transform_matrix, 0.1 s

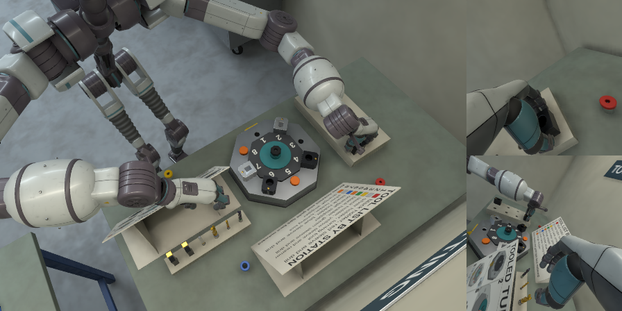R 716 -157 291, 1 0 -100, 64 77 1, 46, tips 21 25 153, 34 91 155, 9 91 155. L 883 418 82, 1 2 -100, -22 -97 -2, 52, tips 21 -22 153, 34 -94 155, 9 -95 154. Base. Camera 1031 -276 1164, -37 28 -89, 71 70 -7
right matrix: -0.766 0.643 0.007 0.716 0.643 0.766 0.002 -0.157 -0.004 0.006 -1.000 0.291; gripper: 0.046; thumb: 0.021 0.025 0.153; index: 0.034 0.091 0.155; middle: 0.009 0.091 0.155
left matrix: 0.975 -0.222 0.006 0.883 -0.222 -0.975 0.017 0.418 0.002 -0.017 -1.000 0.082; gripper: 0.052; thumb: 0.021 -0.022 0.153; index: 0.034 -0.094 0.155; middle: 0.009 -0.095 0.154
base: 0.000 0.000 0.000

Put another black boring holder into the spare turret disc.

right thumb: 0.021 0.024 0.153; index: 0.034 0.092 0.155
left matrix: 0.975 -0.222 0.005 0.883 -0.222 -0.975 0.017 0.418 0.002 -0.018 -1.000 0.082; gripper: 0.045; thumb: 0.021 -0.025 0.153; index: 0.034 -0.089 0.155; middle: 0.009 -0.090 0.154
